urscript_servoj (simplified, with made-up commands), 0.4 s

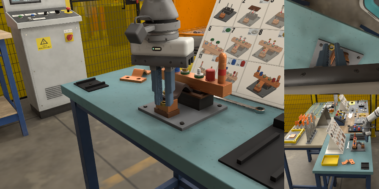R joints 42 38 90 0 52 -79, 501 -397 918, 0 -1 -100, -60 80 0, 12. Torso joints 480. Base. Camera 253 -817 1120, 40 84 -36, 89 -45 -6
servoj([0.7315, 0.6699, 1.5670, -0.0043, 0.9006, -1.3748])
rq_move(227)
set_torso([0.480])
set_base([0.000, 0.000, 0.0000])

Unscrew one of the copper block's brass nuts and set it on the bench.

servoj([0.7495, 0.7346, 1.6158, -0.0056, 0.7884, -0.9428])
rq_move(255)
set_base([0.000, 0.000, 0.0001])
